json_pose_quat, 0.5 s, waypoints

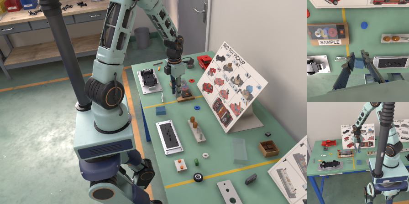R 354 235 110, 1 -1 -100, 24 -97 1, 26. Base. Camera 111 -692 835, 10 77 -63, 98 -20 -9
{"arm": {"position": [0.354, 0.235, 0.110], "rotation": [0.003, 0.993, 0.119, 0.004], "gripper": 0.026}, "base": [0.000, 0.000, 0.000]}

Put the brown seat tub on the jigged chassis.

{"arm": {"position": [0.377, 0.154, 0.111], "rotation": [0.003, 0.993, -0.116, 0.003], "gripper": 0.034}}
